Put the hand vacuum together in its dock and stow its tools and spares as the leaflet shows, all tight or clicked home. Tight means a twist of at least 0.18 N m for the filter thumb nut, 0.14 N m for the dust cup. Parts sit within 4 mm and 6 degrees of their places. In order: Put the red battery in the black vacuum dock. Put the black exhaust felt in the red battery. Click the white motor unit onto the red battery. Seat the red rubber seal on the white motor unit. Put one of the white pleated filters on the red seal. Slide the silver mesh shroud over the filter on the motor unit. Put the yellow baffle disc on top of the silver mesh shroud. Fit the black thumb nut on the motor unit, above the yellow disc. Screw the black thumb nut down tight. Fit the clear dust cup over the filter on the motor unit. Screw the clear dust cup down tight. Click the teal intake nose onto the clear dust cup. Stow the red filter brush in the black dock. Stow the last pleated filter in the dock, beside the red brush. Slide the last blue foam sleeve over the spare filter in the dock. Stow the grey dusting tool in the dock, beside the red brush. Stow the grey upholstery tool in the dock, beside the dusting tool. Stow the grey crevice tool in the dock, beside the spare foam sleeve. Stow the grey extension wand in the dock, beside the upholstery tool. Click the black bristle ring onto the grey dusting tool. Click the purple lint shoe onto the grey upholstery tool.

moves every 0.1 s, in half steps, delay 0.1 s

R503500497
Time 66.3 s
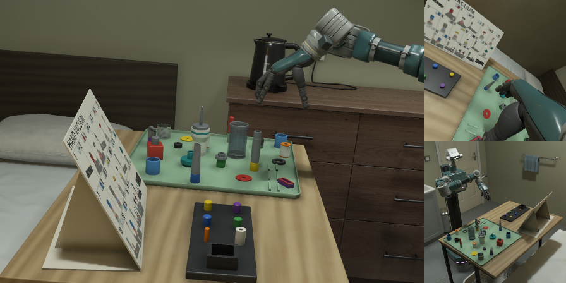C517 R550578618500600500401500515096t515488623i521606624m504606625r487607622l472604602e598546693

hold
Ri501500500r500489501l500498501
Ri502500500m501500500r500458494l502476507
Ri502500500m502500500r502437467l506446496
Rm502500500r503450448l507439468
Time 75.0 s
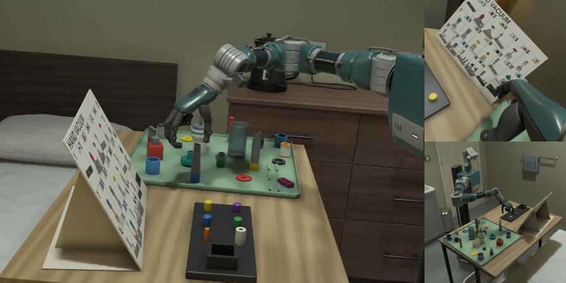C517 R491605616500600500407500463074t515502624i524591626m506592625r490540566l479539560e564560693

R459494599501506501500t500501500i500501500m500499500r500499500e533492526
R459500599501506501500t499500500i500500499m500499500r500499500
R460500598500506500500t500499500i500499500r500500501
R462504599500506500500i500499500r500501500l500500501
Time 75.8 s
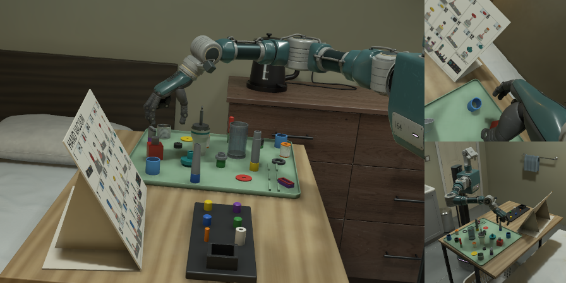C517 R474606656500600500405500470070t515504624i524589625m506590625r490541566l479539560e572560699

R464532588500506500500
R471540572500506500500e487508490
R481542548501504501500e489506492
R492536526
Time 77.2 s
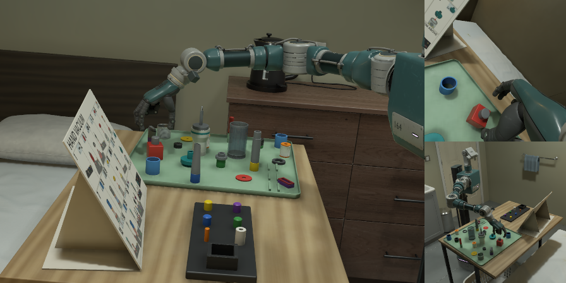C517 R466617674500600500403500474070t515504624i524589625m506590625r490541566l479539560e570562697

R503528497t500504500i500496500m500496500
R504556496500498500500t500505500i500495500m500495500
R504566496t500505500i500495500m500495500
R503550497t500505500i500495500m500495500
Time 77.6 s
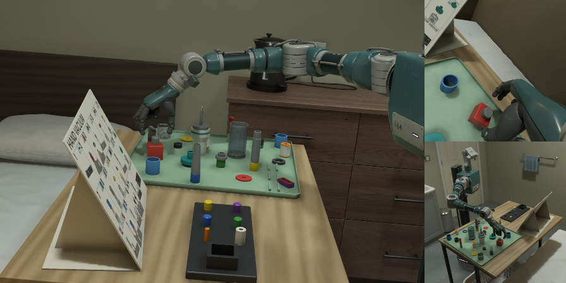C517 R466624674500600500404500474063t515508624i524585625m506586625r490541566l479539560e569565697

R503534497t500505500i500495500m500495500
R504522499t500504500i500495500m500495500
R504510499t500504500i500495500m500495500
Rt500504500i500495500m500495500
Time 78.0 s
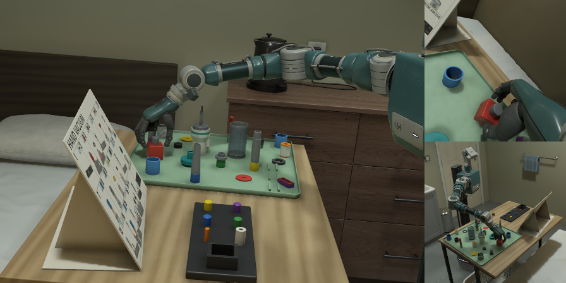C517 R466631674500600500404500474051t515513624i524579625m506580625r490541566l479539560e569567696

Rt500504500i500495500m500495500
Rt500504500i500495500m500495500
Rt500504500i499500500m500495500
Rt500504500i500501500m500501500
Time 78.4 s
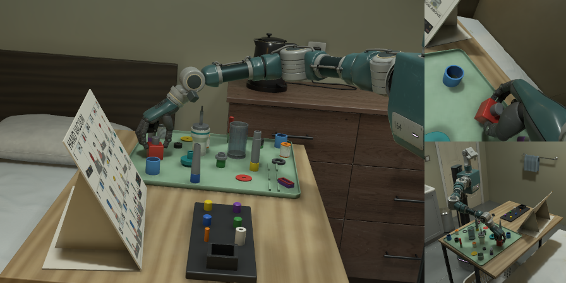C517 R466631674500600500404500474042t515517624i524574626m506574626r490541566l479539560e569567696

Rt500511498i499493499m500495498r500500499l500500499
Rt501523495i499486498m500488496r500500497l501500497
Rt503533490i498481496m500482494
Rr500500497l501501497
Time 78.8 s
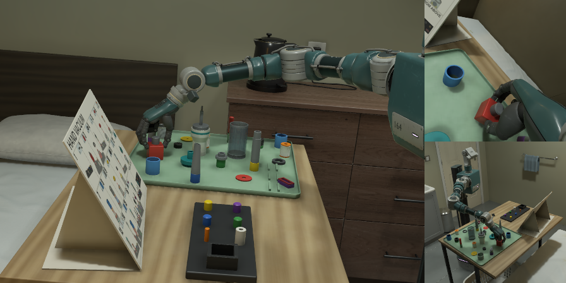C517 R466631674500600500404500474039t515520624i523573626m506573625r490541564l479539558e569567696

Rt503534489i498481495m499482494r500500497l501500497
hold
Rr500500497l500500498
hold
Rr499500497l500500498
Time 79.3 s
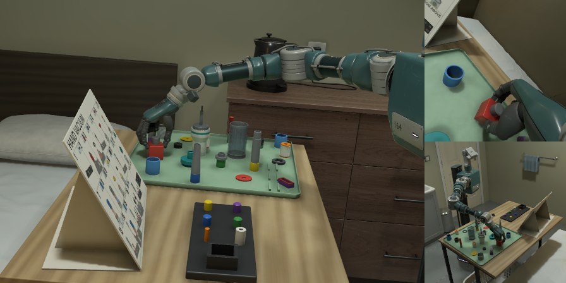C517 R466631674500600500404500474038t515520624i523573626m506573625r491540560l479539554e569567696

hold
Rr500501498l500501498
R503482497500496500500
R504452493500492500500
R508422480500486500500r499501499l500501499
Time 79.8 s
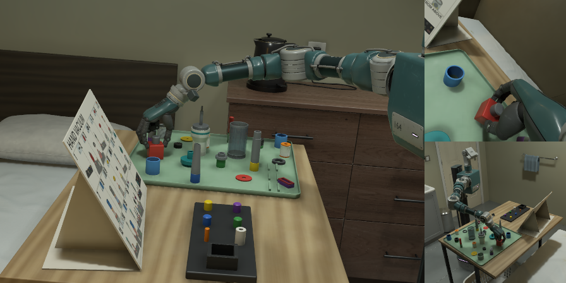C517 R466628674501600500404501471038t515520624i523573626m506573625r490541557l479541552e569566696

R512402462500480500500
R519404440500476500500
R525412423499476501500r500501499e499476501
R531430411500478500500e496478499
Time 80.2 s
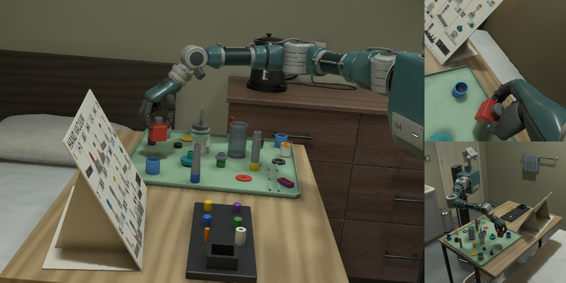C517 R468612666500600500409500459038t515520624i523573626m506573625r490542556l478541551e570563697

R533440403500478500500
R534454396500476500500
R534464391500476500500
R535472389500476500500
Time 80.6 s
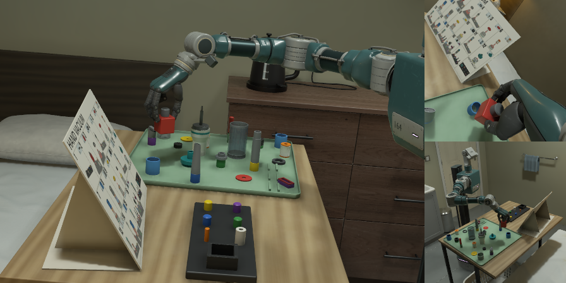C517 R475601644500600500417500444038t515520624i523573626m506573625r490542556l478541551e568559696

R535478389499478499500
R538484389499476499500e471492478
R538488386500476500500
R538492386500476500500
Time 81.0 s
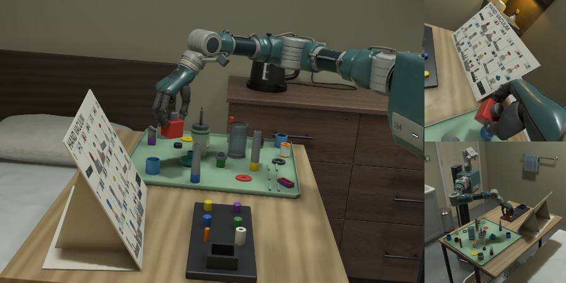C517 R482598625500600500426500432038t515520624i523573626m506573625r490542556l478541551e564559693

R538496386500478500500
R537500388499478499500
R537502388499478499500
R538504389499476501500e461500454
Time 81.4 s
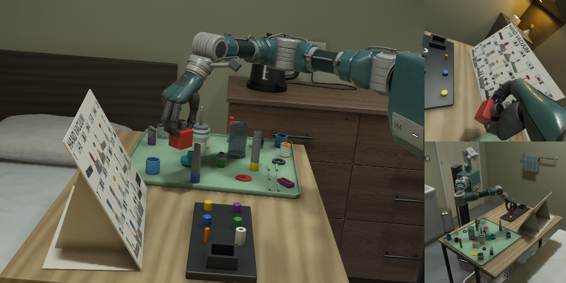C517 R490598600501600500439501421038t515520624i523573626m506573625r490542556l478541551e555559683

R538506389499476501500
R538508389500476500500
R537512388500478500500
R537514388500478500500
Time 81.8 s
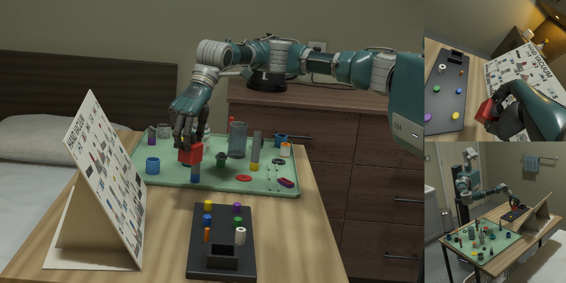C517 R497600578500600500453501412038t515520624i523573626m506573625r490542556l478541551e546559672

R538514389499478501500e464506428
R537516391499476501500e465506421
R537518391500476500500e469506420
R537522391500476500500
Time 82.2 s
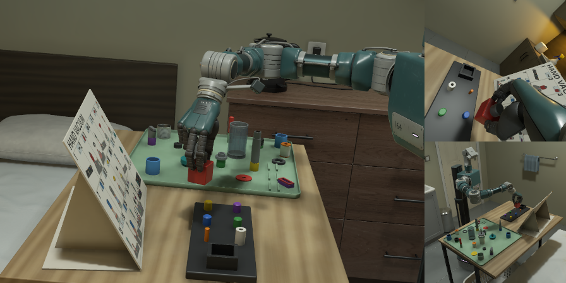C517 R504604556500600500468500405038t515520624i523573626m506573625r490542556l478541551e539561656

R537524391500478500500t501534489i499482495r500501500
R538526392499478501500
R538528392499478501500
R536530395499478501500e492518403
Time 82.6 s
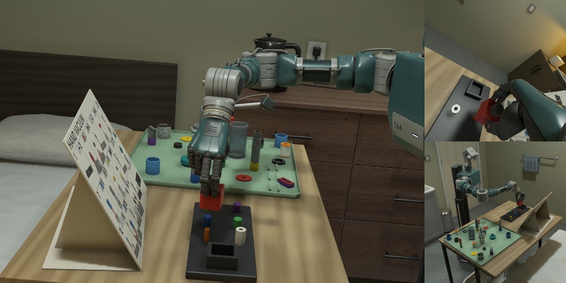C517 R511609535500600500483500401038t514520624i524572625m506573625r490543556l478541551e536564638

R534534399500478500500e499520407
R529534416500480500500e503520419
R523534439500484500500
R514526466499490501500t504534488
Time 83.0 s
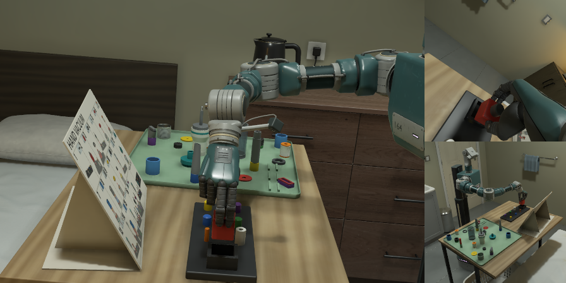C517 R516615519500600501496501400038t514520624i524572625m506573625r490543556l478541551e536567624

R508512486
hold
hold
R501498499
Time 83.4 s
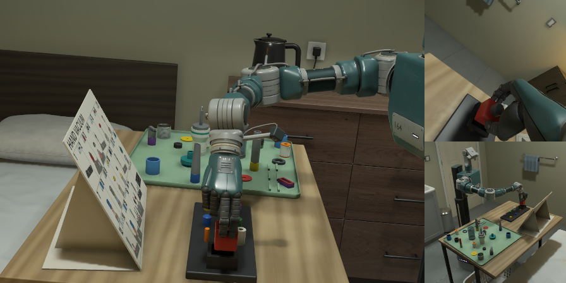C517 R517618516500600500499500400038t514520624i524572625m506573625r490543556l478541551e536569620

R501500499
R500508506500504500500
R500514511500506500500
R499514510
R499508501500502500500
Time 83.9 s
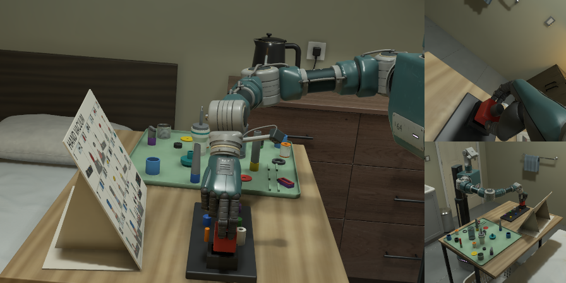C517 R516620517500600500497500400038t514520624i524572625m506573625r490543556l478541551e536570621

R499506496
R501504496
R500504497
Rt505534489
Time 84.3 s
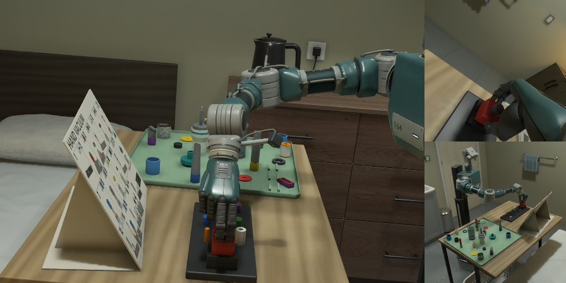C517 R516621517500600500496500400038t514520624i524572625m506573625r490543556l478541551e536571621

R501502499
R506502500
hold
hold
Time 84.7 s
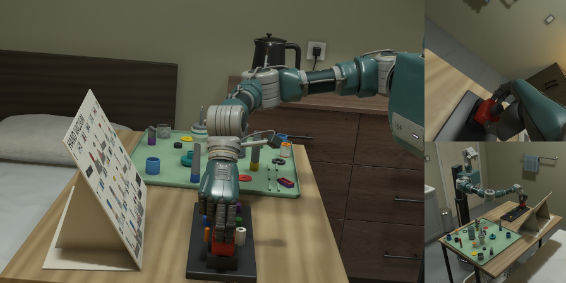C517 R516622517500600500496500400038t515519624i524572625m506572625r490543556l478541551e536572621

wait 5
R503500500
hold
hold
R503512500
R503524500
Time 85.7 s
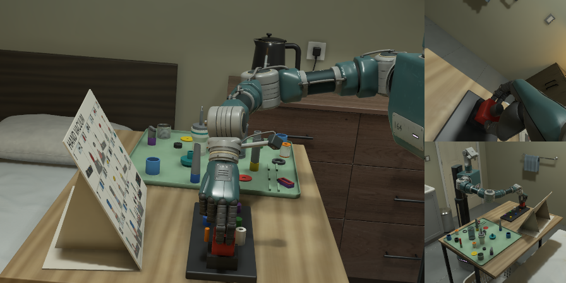C517 R516622517500600500496500400038t515520624i524572625m506572625r490543556l478541551e536572621

R503528500
R503520500
R503512500
R503508500
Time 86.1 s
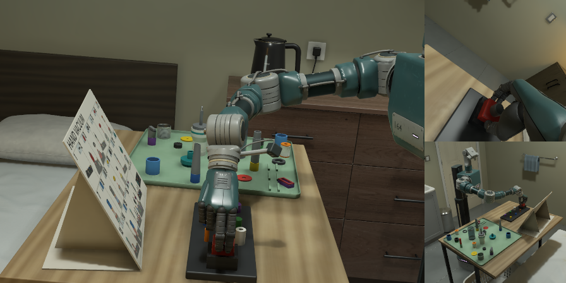C517 R516627517500600500496500400038t515520624i524572625m506572625r490543556l478541551e537575621

R503504500
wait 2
Rt502518496i499491498m500491498
Rt500499500i500499500m500499500
Ri500501500m500501500
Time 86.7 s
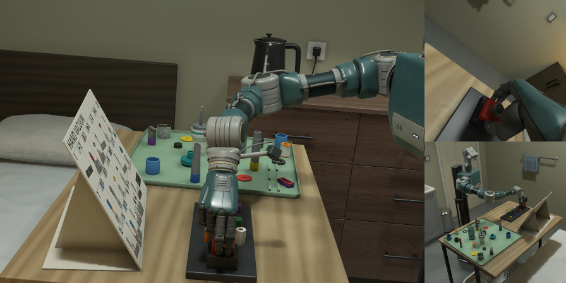C517 R516628517500600500496500400039t515519624i524573625m506573625r490543556l478541551e537575621

Rt500499500i500501500m500501500
Rt500499500i500502500m500502500
R503500500t500498500i500502500m500502500
Rt500492500i500508500m500508500r500498503l500500502
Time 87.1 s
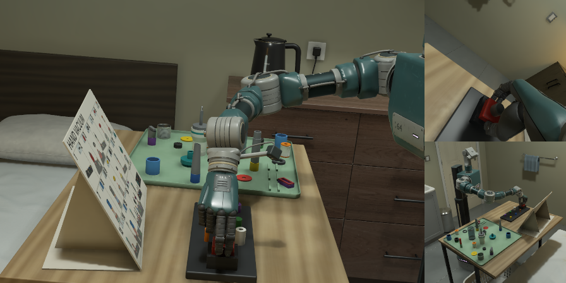C517 R516628518500600500496500400044t515517624i524575626m506576626r490543556l478541551e537575621

Rt500494500r500499503l500499503
Rt500497500i500504500m500504500r500498506l501498506
Rr500500504
R501484499r500500502l500500503
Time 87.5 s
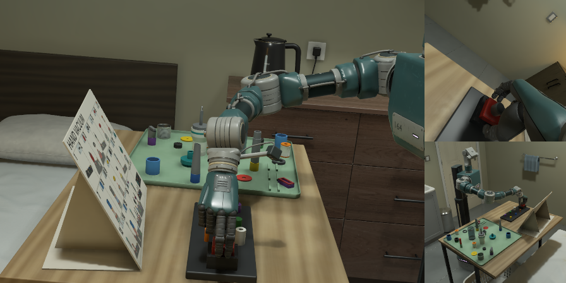C517 R516628518500600500496500400056t515511624i524582626m506582626r490542560l478540554e537575621

R501456499r500500502l500500502e496476499
R504426504r500500502l500500502e492456506
R507402515500498500500
R513400535500496500500r500500502
